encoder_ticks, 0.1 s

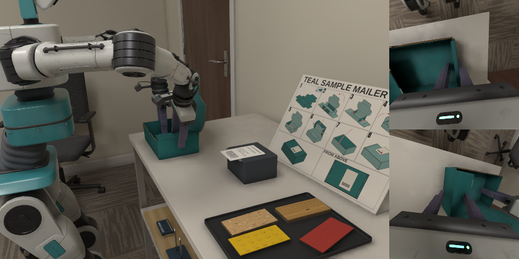R joints 96 45 -114 99 113 -49 43, 471 -114 70, 1 47 -88, 2 88 47, 62. L joints 92 23 -111 90 92 -70 65, 476 96 25, 0 0 -100, 2 100 0, 26. Torso joints 360. Base. Camera 146 -1130 462, 34 88 -33, 93 -37 -5
3139,2559,755,3173,3331,1488,2534,62,3095,2312,785,3072,3092,1257,2787,26,360,0,0,2048

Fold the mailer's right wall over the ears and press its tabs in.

3179,2488,718,3169,3268,1454,2638,55,3130,2324,812,3091,3120,1216,2786,26,360,0,0,2048
